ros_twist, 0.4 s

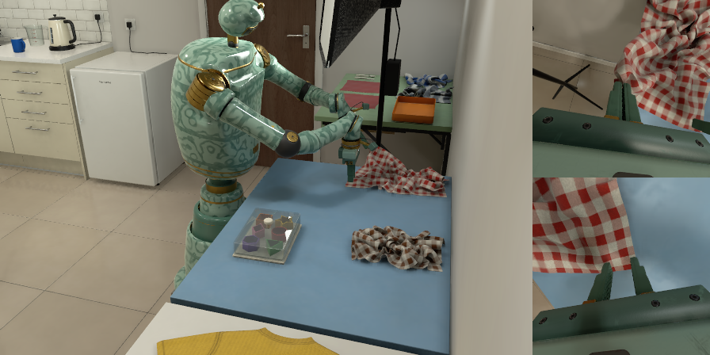R 519 28 812, 5 0 -100, 1 -100 0, 29. L 542 228 865, 60 2 -80, 4 -100 0, 2. Base. Camera 777 -1720 1638, -29 86 -43, 95 31 -2

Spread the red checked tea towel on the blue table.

right_twist: {linear: {x: -0.004, y: 0.003, z: -0.012}, angular: {x: 0.00, y: 0.04, z: 0.00}}
right_gripper: {position: 0.029}
left_twist: {linear: {x: -0.001, y: -0.001, z: 0.000}, angular: {x: 0.00, y: 0.00, z: 0.00}}
left_gripper: {position: 0.000}
cmd_vel: {linear: {x: 0.000, y: 0.000}, angular: {z: 0.000}}
